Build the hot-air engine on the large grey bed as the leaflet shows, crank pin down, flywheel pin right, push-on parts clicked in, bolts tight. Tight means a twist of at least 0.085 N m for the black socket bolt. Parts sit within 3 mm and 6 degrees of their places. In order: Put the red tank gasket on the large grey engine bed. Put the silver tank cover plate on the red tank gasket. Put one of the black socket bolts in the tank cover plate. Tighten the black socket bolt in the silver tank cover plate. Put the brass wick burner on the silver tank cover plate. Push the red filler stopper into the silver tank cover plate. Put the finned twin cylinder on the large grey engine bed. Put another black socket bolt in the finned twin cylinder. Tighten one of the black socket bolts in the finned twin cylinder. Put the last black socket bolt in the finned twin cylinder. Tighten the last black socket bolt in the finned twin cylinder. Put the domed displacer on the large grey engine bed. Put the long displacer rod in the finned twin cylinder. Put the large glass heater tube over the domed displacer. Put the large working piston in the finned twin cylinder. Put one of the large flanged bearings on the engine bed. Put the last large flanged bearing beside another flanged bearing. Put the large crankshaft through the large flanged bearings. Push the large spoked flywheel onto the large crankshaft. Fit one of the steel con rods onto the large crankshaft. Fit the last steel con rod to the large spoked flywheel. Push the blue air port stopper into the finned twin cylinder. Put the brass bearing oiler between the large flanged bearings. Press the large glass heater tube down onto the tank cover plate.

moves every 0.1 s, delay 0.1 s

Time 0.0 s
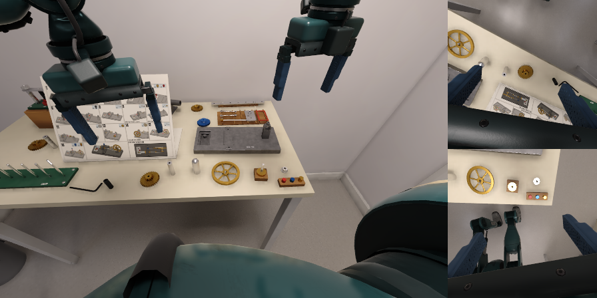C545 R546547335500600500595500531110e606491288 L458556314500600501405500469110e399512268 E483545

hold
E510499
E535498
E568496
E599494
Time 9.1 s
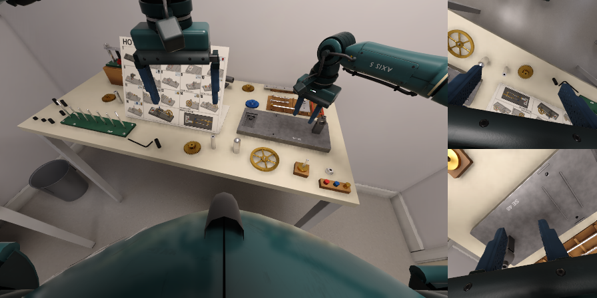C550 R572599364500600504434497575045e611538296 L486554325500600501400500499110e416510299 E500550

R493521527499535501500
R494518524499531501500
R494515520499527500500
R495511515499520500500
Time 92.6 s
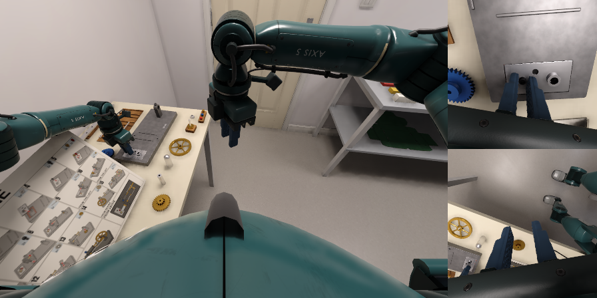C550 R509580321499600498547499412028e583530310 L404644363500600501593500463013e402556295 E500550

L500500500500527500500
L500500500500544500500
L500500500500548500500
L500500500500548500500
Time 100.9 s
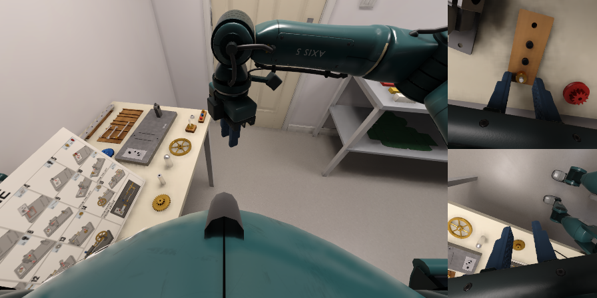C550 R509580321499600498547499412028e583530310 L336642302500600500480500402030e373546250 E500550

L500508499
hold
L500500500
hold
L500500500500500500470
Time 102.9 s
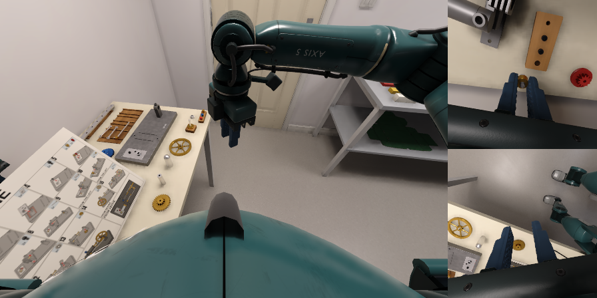C550 R509580321499600498547499412028e583530310 L336627311500600501475501403014e373543252 E500550

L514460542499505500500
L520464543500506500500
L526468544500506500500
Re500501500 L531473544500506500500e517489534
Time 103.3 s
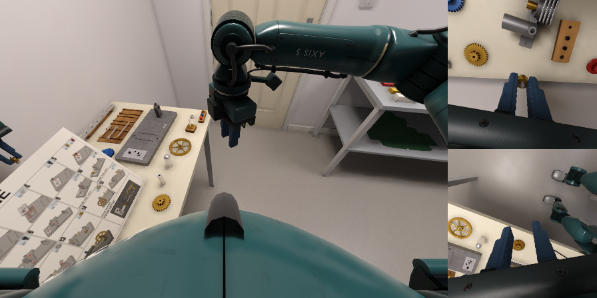C550 R509580321499600498547499412028e583530310 L342608330500600500467500406014e377541264 E500550

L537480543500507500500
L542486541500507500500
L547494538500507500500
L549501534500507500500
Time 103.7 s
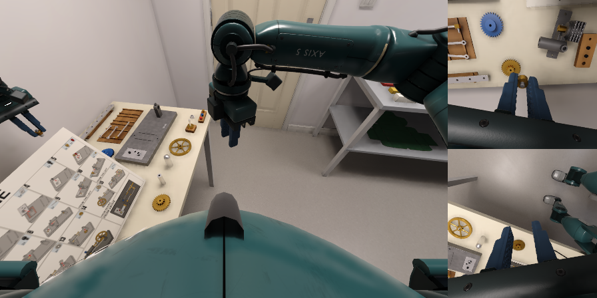C550 R509580321499600498547499412028e583530310 L358599349500600500458500409014e385537279 E500550

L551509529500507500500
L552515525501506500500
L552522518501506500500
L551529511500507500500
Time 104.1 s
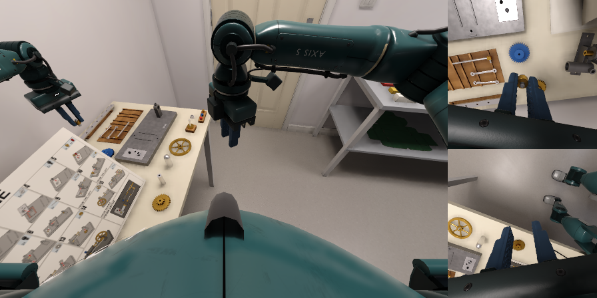C550 R509580321499600498547499412028e583530310 L381602363500600500449500414014e393538289 E500550

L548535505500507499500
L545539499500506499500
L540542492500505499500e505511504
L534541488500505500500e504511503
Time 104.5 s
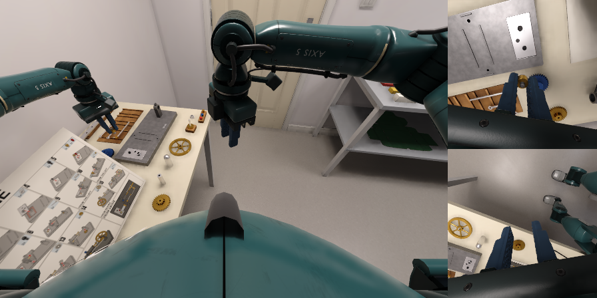C550 R509580321499600498547499412028e583530310 L402617366500600500440500420014e397544293 E500550

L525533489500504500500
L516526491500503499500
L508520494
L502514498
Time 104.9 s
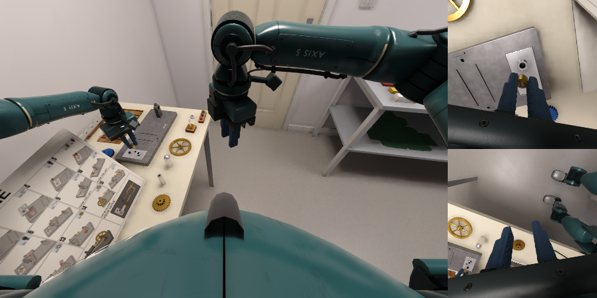C550 R509580321499600498547499412028e583530310 L414632361500600500435500424014e399549293 E500550

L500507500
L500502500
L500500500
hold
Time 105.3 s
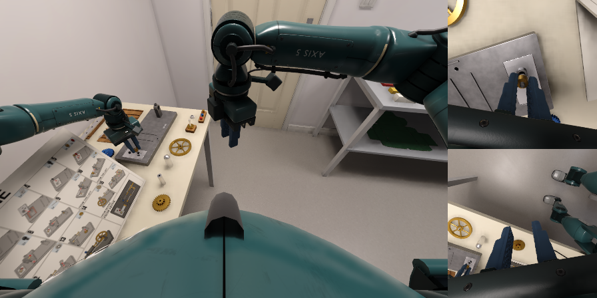C550 R509580321499600498547499412028e583530310 L415636361501600500435500424014e399551294 E500550

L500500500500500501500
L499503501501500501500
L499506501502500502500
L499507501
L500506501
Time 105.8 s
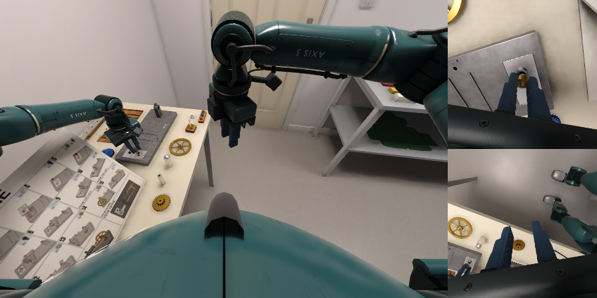C550 R509580321499600498547499412028e583530310 L414638361499600501435500424014e400551294 E500550

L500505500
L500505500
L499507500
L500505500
